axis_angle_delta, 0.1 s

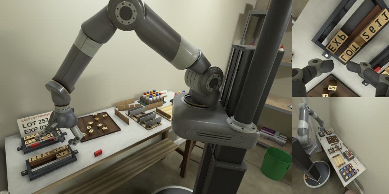R 635 132 60, 6 0 -100, 100 -1 6, 25, tips 0 -25 158, 30 125 157, 0 23 160, -30 125 157. Base. Camera 186 667 571, 15 -91 -39, -98 -18 6

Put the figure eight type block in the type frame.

position: -0.2 -3.1 0.3; rotation: 0.16 0.04 0.99 21.3; thumb: 0.0 0.1 0.0; index: 0.0 0.0 0.0; middle: 0.0 0.0 0.0; ring: 0.0 0.0 0.0
base: 0.0 0.0 0.0
